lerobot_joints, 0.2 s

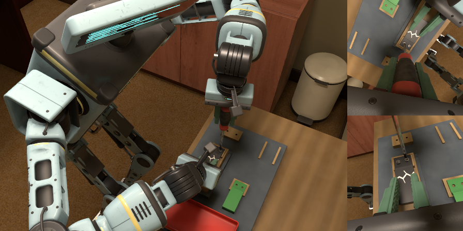R joints 112 55 -81 117 -65 48 -39, 464 -87 931, 2 79 -61, 100 -1 1, 20. L joints 147 6 -88 81 -66 98 6, 472 -30 1059, 0 0 -100, -95 -32 0, 29. Torso joints 341. Base. Camera 652 -632 1821, -31 56 -77, 88 48 0
{"right_j1.pos": 111.6, "right_j2.pos": 54.8, "right_j3.pos": -80.5, "right_j4.pos": 116.9, "right_j5.pos": -65.4, "right_j6.pos": 48.4, "right_j7.pos": -38.6, "right_grip.pos": 18, "left_j1.pos": 146.5, "left_j2.pos": 6.4, "left_j3.pos": -88.4, "left_j4.pos": 81.4, "left_j5.pos": -65.8, "left_j6.pos": 97.6, "left_j7.pos": 5.7, "left_grip.pos": 26, "t1.pos": 341.1, "forward.pos": 0.0, "left.pos": 0.0, "turn_left.pos": 0.0}

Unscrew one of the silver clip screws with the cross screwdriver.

{"right_j1.pos": 111.7, "right_j2.pos": 54.8, "right_j3.pos": -80.7, "right_j4.pos": 116.9, "right_j5.pos": -65.6, "right_j6.pos": 48.6, "right_j7.pos": -38.5, "right_grip.pos": 18, "left_j1.pos": 144.5, "left_j2.pos": 6.4, "left_j3.pos": -85.5, "left_j4.pos": 81.4, "left_j5.pos": -68.1, "left_j6.pos": 99.9, "left_j7.pos": -23.5, "left_grip.pos": 0, "t1.pos": 340.0, "forward.pos": 0.0, "left.pos": 0.2, "turn_left.pos": 0.0}
